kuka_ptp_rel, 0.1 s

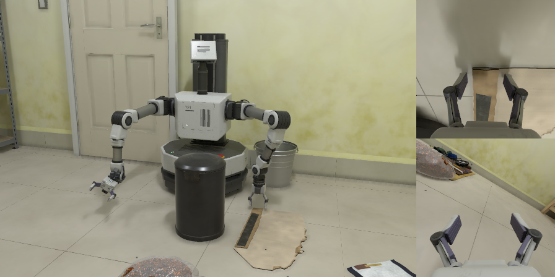R joints 91 14 85 159 -79 -28, 716 -330 174, 99 11 -8, 14 -85 50, 96. L joints 100 42 123 15 26 -55, 294 404 27, 0 0 -100, 1 100 0, 73. Torso joints 11. Camera 2243 675 930, -93 -27 -25, -28 96 1

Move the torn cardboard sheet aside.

L: GRIP(80.3)
